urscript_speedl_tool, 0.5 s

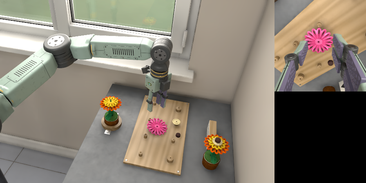R 99 702 773, 0 100 -1, 78 1 63, 45. Base. Camera 822, 2 64 77, 100 -4 0

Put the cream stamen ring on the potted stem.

speedl(in_tool([-0.106, 0.123, 0.069, 0.02, 0.01, -0.10]), a=5)
rq_move(160)
set_base([0.000, 0.000, 0.000])
